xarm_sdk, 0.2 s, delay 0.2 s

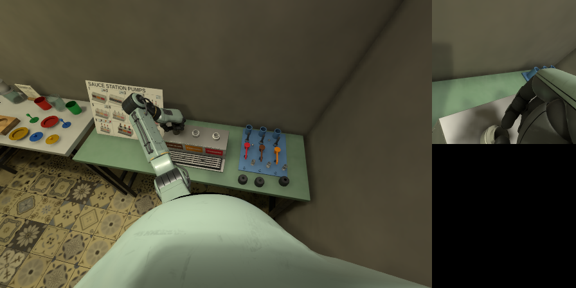R 692 112 141, 0 0 -100, 29 -96 0, 4, tips 22 38 129, 24 70 131, 8 52 83, -13 49 74. Base. Head -8 56. Camera 101 -10 845, 55 -8 -83, -14 -99 0
arm.set_servo_cartesian([692.5, 111.7, 141.0, 179.9, -0.2, 16.7])
arm.set_gripper_position(31)
arm.move_thumb(22.3, 37.6, 129.2)
arm.move_index(24.5, 69.6, 131.0)
arm.move_middle(8.3, 52.3, 82.8)
arm.move_ring(-13.4, 49.2, 73.9)
base.move(0.0, 0.0, 0.0)
head.move(-8.1, 56.0)

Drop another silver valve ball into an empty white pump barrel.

arm.set_servo_cartesian([692.5, 111.8, 150.8, 179.9, -0.2, 16.7])
arm.set_gripper_position(58)
arm.move_thumb(22.3, 37.7, 129.2)
arm.move_index(23.7, 74.7, 130.9)
arm.move_middle(8.2, 52.3, 88.8)
arm.move_ring(-13.4, 48.2, 78.9)
base.move(0.1, 0.0, 0.0)
